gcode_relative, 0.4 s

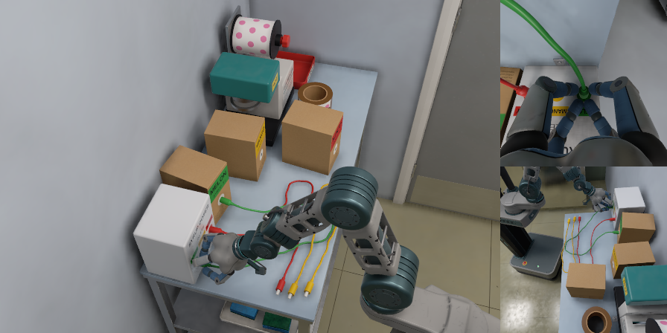R 680 157 871, 68 20 -71, 27 82 50, 19, tips 0 -25 155, 25 0 156, 0 14 150, -13 0 151. Camera 108 650 2089, 41 -52 -75, -82 -57 -5

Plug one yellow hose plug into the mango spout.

G91 G1 X-45.1 Y-16.9 Z35.6 A-0.1 B0.1 C3.4 S34.9
M100 (thumb) 0.0 -3.7 2.8
M100 (index) 3.1 0.0 2.0
M100 (middle) 0.0 14.2 7.1
M100 (ring) -14.6 0.0 7.1
